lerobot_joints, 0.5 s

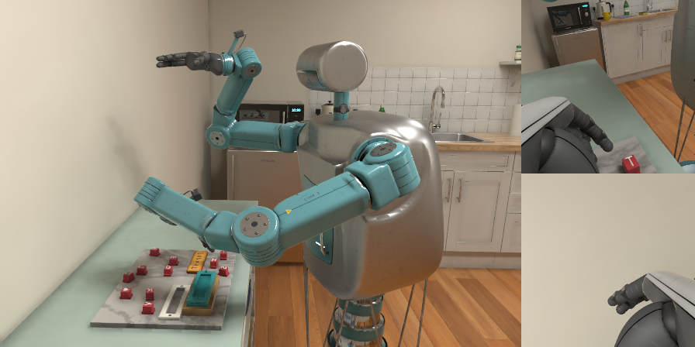R joints 93 38 -20 131 45 -101 125, 482 -182 519, 66 74 -11, 75 -66 5, 96, tips 15 -12 123, 21 106 124, 4 106 125. L joints 74 5 -59 65 103 -98 -34, 420 -23 66, -53 12 -84, 23 97 0, 29, tips 15 -16 124, 16 -77 125, 6 -44 75. Torso joints 252. Base. Camera 548 998 490, -24 -94 -23, -97 24 1
{"right_j1.pos": 93.4, "right_j2.pos": 38.4, "right_j3.pos": -19.9, "right_j4.pos": 130.9, "right_j5.pos": 45.2, "right_j6.pos": -101.0, "right_j7.pos": 125.1, "right_grip.pos": 100, "right_thumb_x.pos": 15.0, "right_thumb_y.pos": -12.0, "right_thumb_z.pos": 123.1, "right_index_x.pos": 21.2, "right_index_y.pos": 105.6, "right_index_z.pos": 124.3, "right_middle_x.pos": 4.0, "right_middle_y.pos": 106.3, "right_middle_z.pos": 125.3, "left_j1.pos": 74.1, "left_j2.pos": 5.4, "left_j3.pos": -59.3, "left_j4.pos": 65.4, "left_j5.pos": 103.1, "left_j6.pos": -97.9, "left_j7.pos": -34.2, "left_grip.pos": 31, "left_thumb_x.pos": 15.4, "left_thumb_y.pos": -15.8, "left_thumb_z.pos": 124.3, "left_index_x.pos": 15.5, "left_index_y.pos": -77.0, "left_index_z.pos": 125.1, "left_middle_x.pos": 6.2, "left_middle_y.pos": -43.5, "left_middle_z.pos": 74.6, "t1.pos": 251.7, "forward.pos": 0.0, "left.pos": 0.0, "turn_left.pos": 0.0}

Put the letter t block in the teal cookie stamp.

{"right_j1.pos": 93.4, "right_j2.pos": 38.4, "right_j3.pos": -19.9, "right_j4.pos": 130.9, "right_j5.pos": 45.2, "right_j6.pos": -101.0, "right_j7.pos": 125.1, "right_grip.pos": 100, "right_thumb_x.pos": 15.0, "right_thumb_y.pos": -12.0, "right_thumb_z.pos": 123.1, "right_index_x.pos": 21.2, "right_index_y.pos": 105.6, "right_index_z.pos": 124.3, "right_middle_x.pos": 4.0, "right_middle_y.pos": 106.3, "right_middle_z.pos": 125.3, "left_j1.pos": 69.0, "left_j2.pos": 6.2, "left_j3.pos": -61.0, "left_j4.pos": 71.9, "left_j5.pos": 100.0, "left_j6.pos": -93.4, "left_j7.pos": -31.7, "left_grip.pos": 19, "left_thumb_x.pos": 15.5, "left_thumb_y.pos": -24.2, "left_thumb_z.pos": 124.3, "left_index_x.pos": 15.6, "left_index_y.pos": -70.3, "left_index_z.pos": 125.1, "left_middle_x.pos": 6.0, "left_middle_y.pos": -43.6, "left_middle_z.pos": 75.0, "t1.pos": 251.7, "forward.pos": -0.2, "left.pos": 0.0, "turn_left.pos": 0.0}
